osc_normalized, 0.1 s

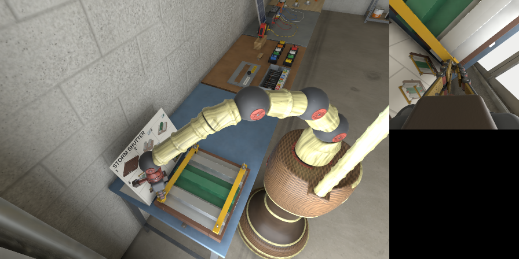R 589 491 906, 0 0 -100, -79 61 0, 13. Base. Camera 226 769 1834, 34 -57 -75, -87 -49 -3

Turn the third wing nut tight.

[0.002, 0.005, 0.000, 0.008, -0.007, 0.072, 0.19, 0.000, 0.000, 0.000]
